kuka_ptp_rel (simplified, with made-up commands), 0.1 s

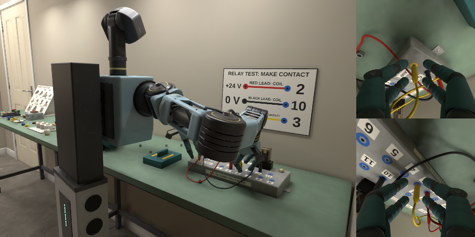R joints 115 111 -120 129 -90 68 49, 368 -356 77, 29 30 -91, -85 53 -10, 24, tips 19 -20 131, 19 20 131, -19 20 131, -19 -20 131. L joints 88 -3 -97 109 -117 82 163, 333 -143 81, 35 -19 -92, 66 75 9, 24, tips 19 20 131, 19 -20 131, -19 -20 131, -19 20 131. Torso joints 681. Base. Camera -397 -794 413, 68 71 -19, 72 -69 2

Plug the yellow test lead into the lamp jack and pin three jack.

R: GRIP(24.6)
L: PTP_REL {A1 0.05, A2 -0.01, A3 0.10, A4 -0.13, A5 0.09, A6 0.01, A7 -0.14}
L: GRIP(24.0)
